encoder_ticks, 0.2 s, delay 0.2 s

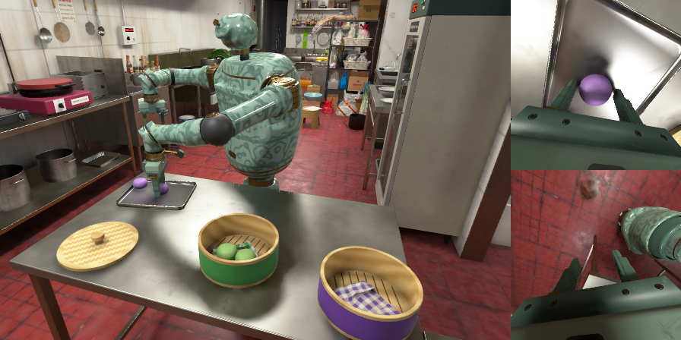R joints 87 72 -75 130 127 -116 22, 386 -302 144, 0 0 -100, -96 26 0, 60. L joints 91 19 -100 89 109 -92 68, 495 56 21, -1 0 -100, 52 86 -1, 67. Torso joints 274. Base. Camera 762 1062 554, -51 -75 -42, -83 56 1
3035,2863,1195,3526,3491,731,2293,60,3079,2261,914,3063,3285,999,2827,67,274,0,0,2048

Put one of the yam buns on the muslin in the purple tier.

3035,2863,1195,3526,3491,731,2292,60,3079,2260,914,3061,3286,999,2826,45,274,0,0,2048
